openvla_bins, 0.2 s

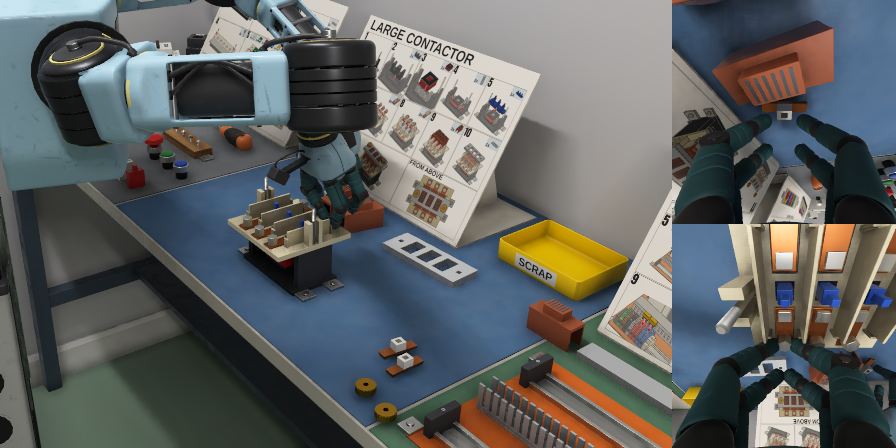R 5 -20 1294, 21 77 60, -60 -38 70, 8, tips 19 -11 131, 19 13 131, -19 7 129, -19 -7 129. L -16 -81 1529, -15 63 77, -95 12 -29, 25, tips 19 21 131, 19 -20 131, -19 -20 131, -19 20 131. Base. Camera 681, 3 -88 -47

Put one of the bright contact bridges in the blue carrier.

128 128 128 128 128 128 0 128 128 128 128 127 127 128 127 128 128 129 128 128 131 129 128 128 128 57 128 128 128 128 128 128 128 128 128 128 128 128 128 128 128
